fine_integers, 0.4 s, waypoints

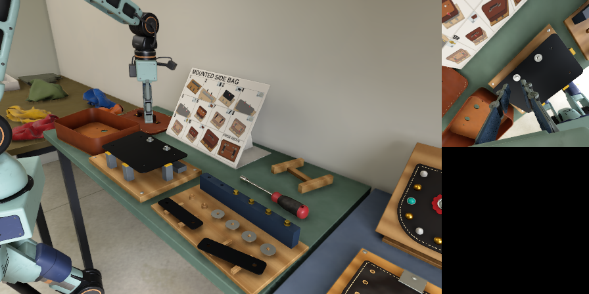R 423 231 163, -3 2 -100, -11 -99 -2, 30. Base. Camera 276 -727 477, 36 84 -41, 92 -39 2
42279,23055,16330,-31176,1692,528,2989,0,0,0

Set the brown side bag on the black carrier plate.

40786,26241,17141,-30729,-5482,464,2990,-4,-17,0
